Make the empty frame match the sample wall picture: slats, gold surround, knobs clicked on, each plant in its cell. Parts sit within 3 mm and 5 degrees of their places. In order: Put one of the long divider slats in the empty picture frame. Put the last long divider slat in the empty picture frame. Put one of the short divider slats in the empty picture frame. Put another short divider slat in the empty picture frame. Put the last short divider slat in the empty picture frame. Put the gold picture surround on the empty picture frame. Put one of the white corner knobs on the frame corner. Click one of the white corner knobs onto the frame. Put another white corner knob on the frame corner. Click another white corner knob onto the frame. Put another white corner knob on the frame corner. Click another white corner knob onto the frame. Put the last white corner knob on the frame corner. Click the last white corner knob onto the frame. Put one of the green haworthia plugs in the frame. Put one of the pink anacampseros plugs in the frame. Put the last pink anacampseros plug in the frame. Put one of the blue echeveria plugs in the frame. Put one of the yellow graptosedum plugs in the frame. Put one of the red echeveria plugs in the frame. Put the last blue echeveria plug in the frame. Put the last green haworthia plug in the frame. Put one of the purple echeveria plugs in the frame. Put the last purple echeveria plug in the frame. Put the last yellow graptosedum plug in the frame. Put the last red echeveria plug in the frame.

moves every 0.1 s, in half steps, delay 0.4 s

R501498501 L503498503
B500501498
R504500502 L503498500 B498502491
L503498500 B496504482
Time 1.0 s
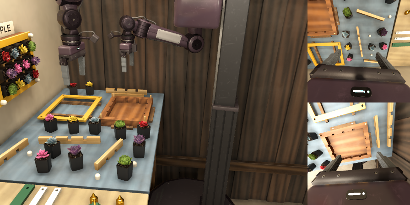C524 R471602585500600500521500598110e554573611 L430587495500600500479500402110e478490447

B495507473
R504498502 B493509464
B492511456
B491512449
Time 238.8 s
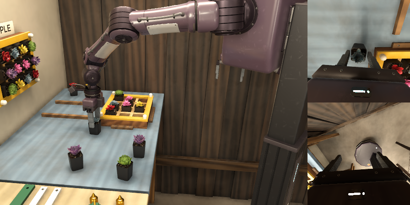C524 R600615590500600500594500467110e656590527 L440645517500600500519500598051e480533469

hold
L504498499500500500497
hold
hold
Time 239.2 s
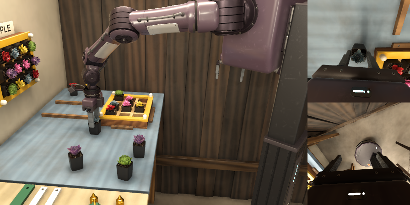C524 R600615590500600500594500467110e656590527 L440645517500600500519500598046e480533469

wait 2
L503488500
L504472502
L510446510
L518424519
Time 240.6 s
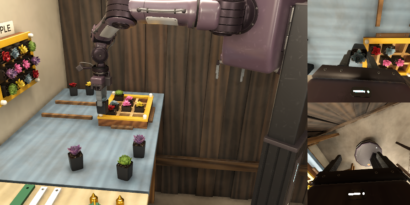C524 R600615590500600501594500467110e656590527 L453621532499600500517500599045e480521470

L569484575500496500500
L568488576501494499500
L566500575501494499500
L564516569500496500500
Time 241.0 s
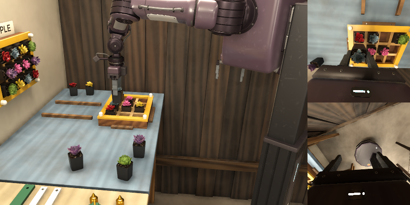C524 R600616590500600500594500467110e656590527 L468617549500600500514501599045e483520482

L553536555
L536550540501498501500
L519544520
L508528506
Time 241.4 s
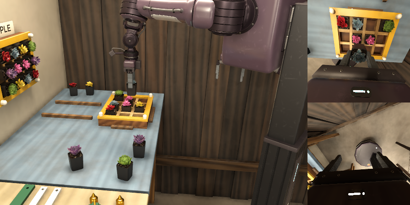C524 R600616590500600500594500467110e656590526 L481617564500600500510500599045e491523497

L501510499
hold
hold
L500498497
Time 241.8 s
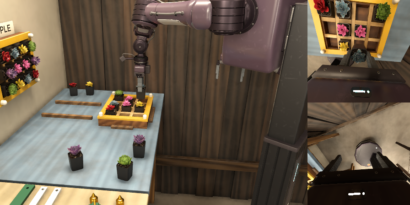C524 R600616590500600500594500467110e656590526 L488627573500600500509500600045e497529504

hold
hold
hold
hold
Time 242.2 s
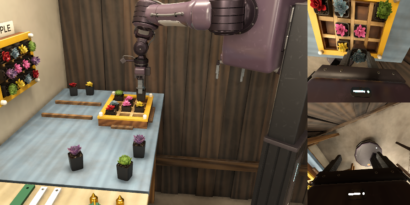C524 R600616590500600500594500467110e656590526 L488627572500600500509500600045e497529504

hold
L502500496
L502506496
L502516496
L502524496
L500534497
L500542497
L502544496
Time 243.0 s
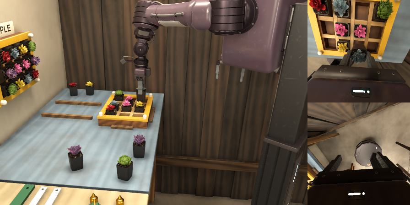C524 R600616590500600500594500467110e656590526 L488629572500600500509500600045e497531504

L502540496
L500528497
L501516499
hold
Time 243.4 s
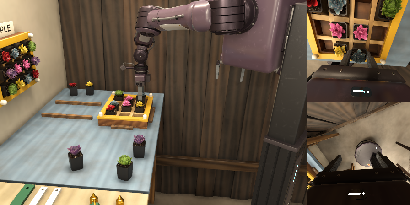C524 R600616590500600500594500467110e656590526 L488639572500600500509500600045e500536506

hold
hold
L499500496500500500505
hold
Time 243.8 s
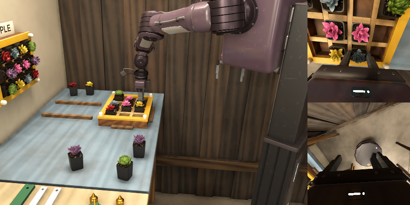C524 R600616590500600500594500467110e656590526 L488643572500600500509500600045e501539507

hold
L502500496
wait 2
L500492497
L500480497
L500456494e486468494
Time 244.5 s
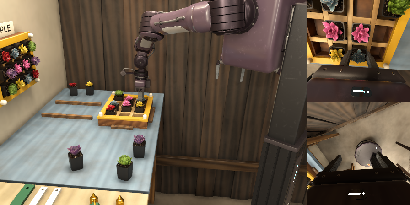C524 R600616590500600500594500467110e656590527 L488643572500600500509500600050e502539507

L500426494
L499416482
L500428456500502500500
L497454431500504500506
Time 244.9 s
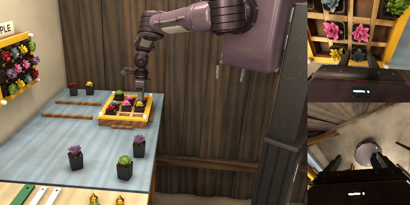C524 R600616590500600500594500467110e656590526 L488640572500600500509500600050e499536506

L496482407499506499500
L495500391499506499500
L494504390501506499500
Re498504504 L495506388501506499500e469488405
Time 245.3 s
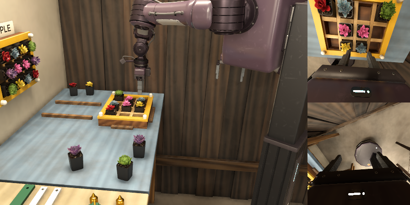C524 R600616590500600500594500467110e656590526 L487624564499600500511500599050e490525495

L497508390499506499500
L495506391499506499500
L495506391500506500500
L497508390500506500500
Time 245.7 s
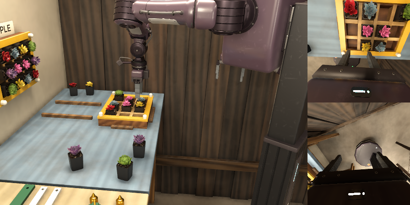C524 R600616590500600500594500467110e656590526 L486624543500600501514499599056e480523473

L497508390499506499500
L495506391497506500500
L495506394499506501500
L497506392500506500500
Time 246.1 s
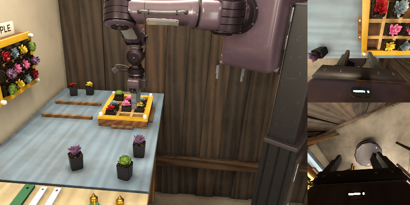C524 R600615590500600500594500467110e656590526 L484626515500600501520499598056e479522450

L497506392500506500500
L495508391500506500500
L495506391500506500500
L495506391499506501500
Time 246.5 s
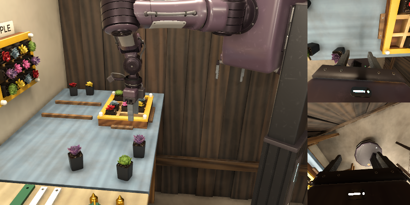C524 R600615590500600500594500467110e656590527 L483628494500600500524500597056e484523426

L495506391499506501500
L497506395499506499500
L498506400500506500500
L497504419499504501500
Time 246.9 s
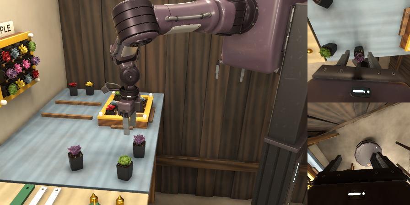C524 R600615590500600501594500467110e656590527 L481629467500600501529500596056e499525404

L498502449499502501500
L499500476500502500500
hold
L503498500
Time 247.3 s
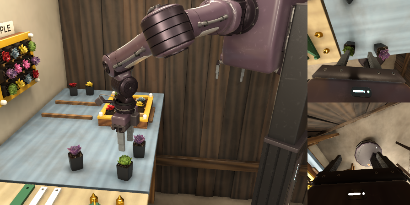C524 R600615589500600501594500467110e656590527 L480631445500600500532500595056e515526391

hold
hold
hold
hold
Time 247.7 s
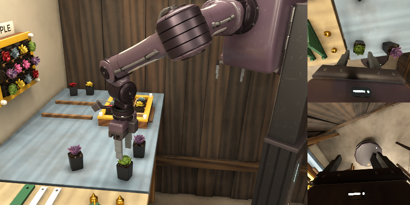C524 R600615590500600501594500467110e656590527 L480631442500600500533500594056e517525390

L501498501
hold
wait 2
L504508502500502500500
L503522503500504500500
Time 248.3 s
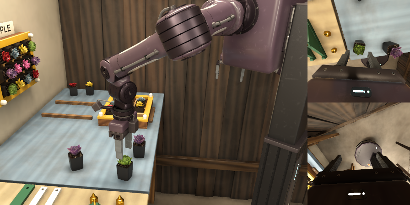C524 R600615590500600501594500467110e656590527 L480631442500600500533500594056e517525390

L501542501499504501500
L501556501499504501500
L503548500500504500500
L503528500
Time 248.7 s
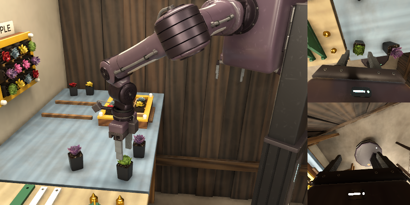C524 R600615590500600501594500467110e656590527 L480635443500600500535500594056e516525391

L504510499
hold
hold
L501498501500500500497
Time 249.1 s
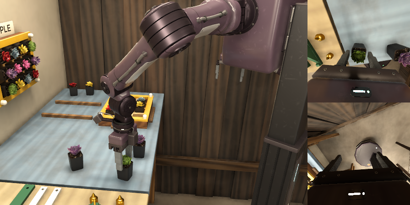C524 R600615590500600501594500467110e656590527 L480644443500600500537500593056e509525395

hold
hold
hold
L503498500501500501497
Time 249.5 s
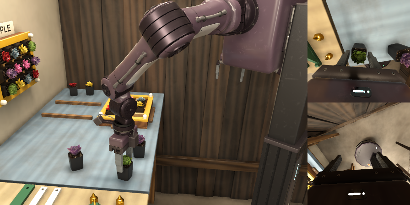C524 R600615590500600501594500467110e656590527 L480644443500600500537500593056e509525395

hold
L503498500500500500497
hold
L501498501500500500497
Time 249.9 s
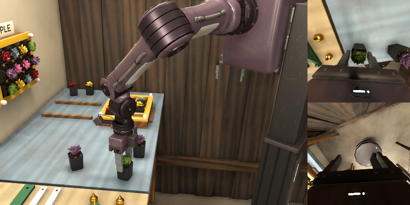C524 R600615590500600501594500467110e656590527 L480644443500600500537500593050e509525395

hold
L503498500499500501497
hold
L503498500500500500500
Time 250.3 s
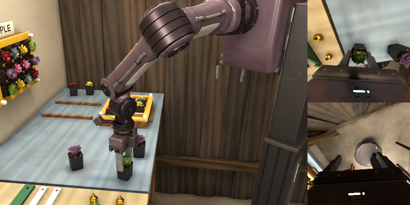C524 R600615590500600501594500467110e656590527 L480644443500600500537500593045e509525395

hold
hold
L503488500
L503472500
L503444503
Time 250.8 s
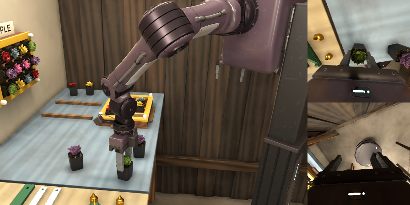C524 R600615590500600501594500467110e656590527 L480644443500600500537500593045e509525395

L503418509
L504408524
L505412543500498500500
L506430567500494500500
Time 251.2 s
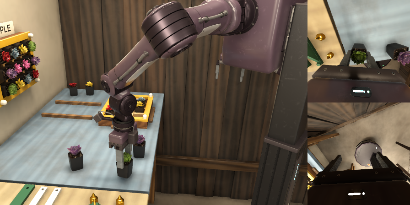C524 R600615590500600501594500467110e656590527 L480635443500600500537500593045e513525392

L505452586499492499500
L506476599499490499500
L508494603500490500500
L509504605500490500500
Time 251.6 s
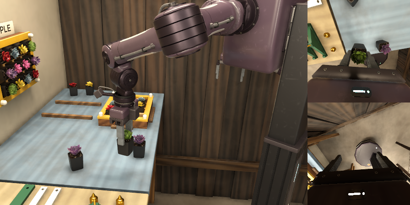C524 R600615590500600501594500467110e656590527 L481618455500600500534500594045e514524392

L509506605500492500500
L509508605500492500500
L509508605501490501500e443498599
L509508605501490501500
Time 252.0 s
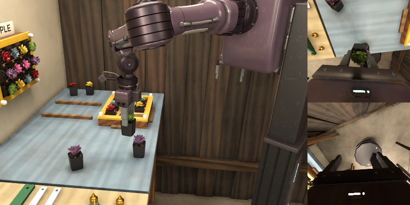C524 R600615590500600501594500467110e656590527 L481617475500600500528500596045e496524408

L506506605500492500500
L508508606500492500500
L509508605501490501500
L508510603501490501500
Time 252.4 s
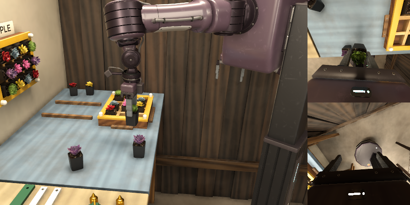C524 R600615590500600501594500467110e656590527 L483620501500600500520500598045e483524430

L506510602501492499500
L506514596501492499500
L507518585501492501500
L504516557e511506564
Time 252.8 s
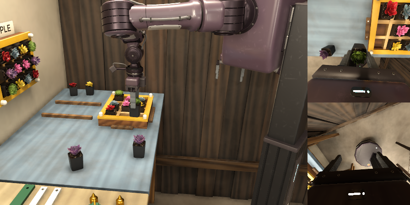C524 R600615590500600501594500467110e656590527 L484622522500600499514501599045e478527454

L504510527
L501502507
L503500500
hold
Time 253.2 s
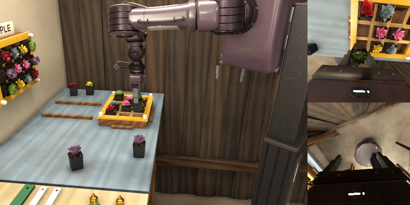C524 R600616590500600500594500467110e656590526 L485626541500600500509500600045e480530472

hold
hold
hold
L500498497
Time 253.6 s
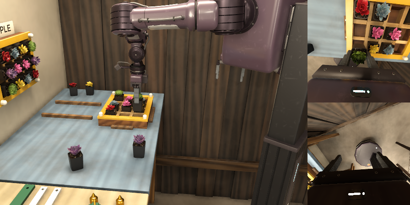C524 R600615590500600500594500467110e656590526 L485627542500600500509500600045e481530473

L499498496
hold
hold
hold
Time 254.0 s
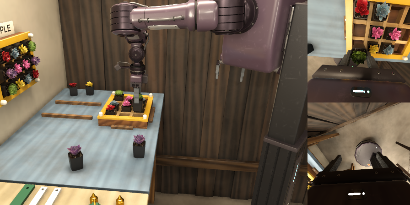C524 R600616590500600500594500467110e656590526 L485627542500600500509500600045e481530473

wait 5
L501502499
L501506499
L503514497
L503524497
L501536499
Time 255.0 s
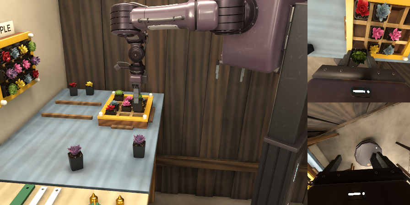C524 R600616590500600500594500467110e656590526 L485627541500600500509500600045e481530473

L501542499
L500544497
L501542499
L501528499
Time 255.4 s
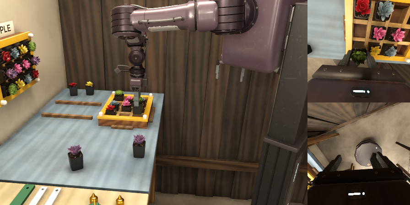C524 R600616590500600500594500467110e656590526 L485634541500600500509500600045e481533474

L501514499
L501504499
hold
hold
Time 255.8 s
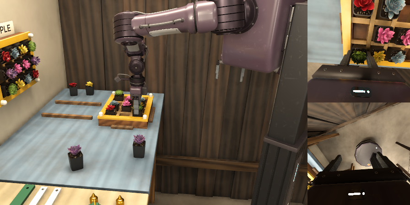C524 R600616590500600500594500467110e656590526 L485642541500600500509500600045e483538476

L503500497500500500506
hold
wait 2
L501494499
L501482499
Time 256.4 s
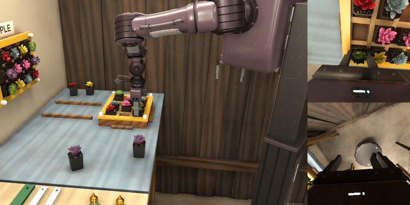C524 R600616590500600500594500467110e656590526 L485642541500600500509500600045e483538476

L499458499
L500430497
L503420486
L505428465
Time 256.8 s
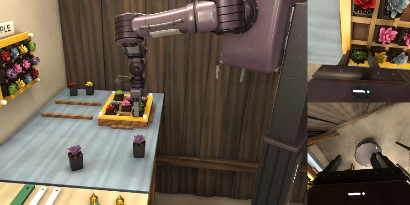C524 R600616590500600500594500467110e656590526 L485642541500600500509500600051e483537476

L507452438500500500506
L507482412e490484423
L508502398e495488411
L509510394
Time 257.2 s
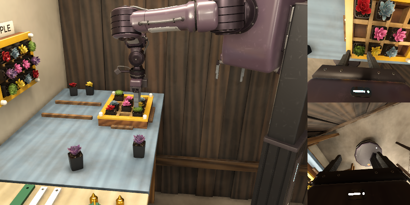C524 R600616590500600500594500467110e656590526 L485627539500600500509500600051e480530469

L511512393499498499500
L511512393
L512512394
L512512394
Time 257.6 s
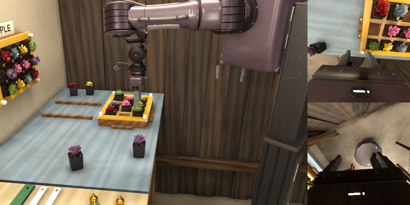C524 R600616590500600500594500467110e656590526 L487624520500600500509500600052e479528449

L511510398
L509510403
L509508422
L507504452
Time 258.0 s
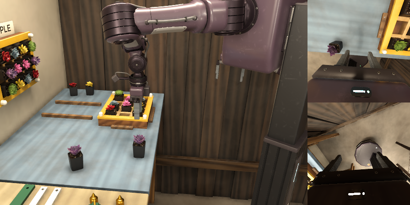C524 R600615590500600500594500467110e656590527 L489627493500600500508500600057e485528426

L505502479
hold
hold
hold
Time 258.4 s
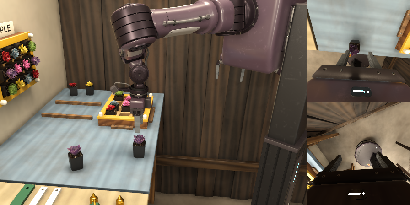C524 R600615589500600501594500467110e656590527 L490629477500600500508500600057e494527410

hold
hold
hold
hold
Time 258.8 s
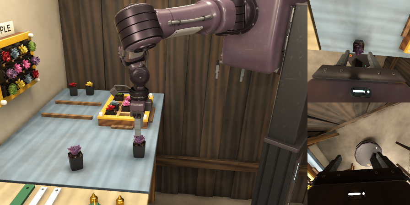C524 R600615590500600500594500467110e656590527 L490629475500600500508500600057e494527410

hold
L503508500
L504524499
L504550499
L501568499
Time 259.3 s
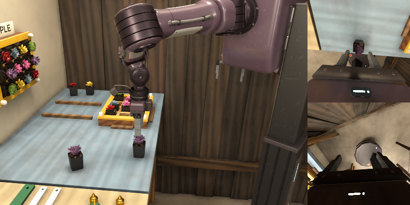C524 R600615590500600501594500467110e656590527 L490629475500600500508500600057e494527410

L501556499
L503532500
L503512500
hold
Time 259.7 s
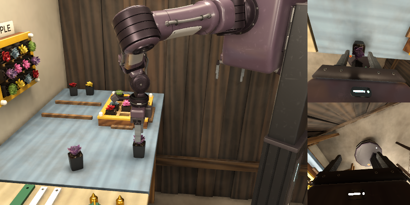C524 R600615590500600501594500467110e656590527 L490641475501600499508501600057e492529413

hold
L503498500501502501497
hold
L503498500500500500500
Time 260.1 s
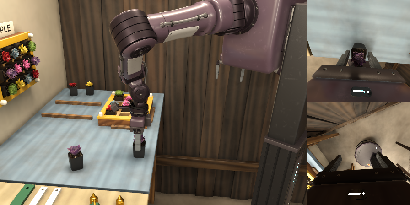C524 R600615590500600501594500467110e656590527 L490644475500600500508500600057e491531415

hold
L503498500500500500497
hold
L501498499500500500497
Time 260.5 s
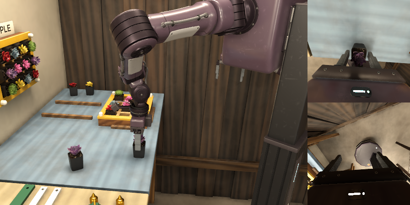C524 R600615590500600501594500467110e656590527 L491644475500600500509500600054e491531415

hold
L503498500500500500497
hold
L503498500500500500497
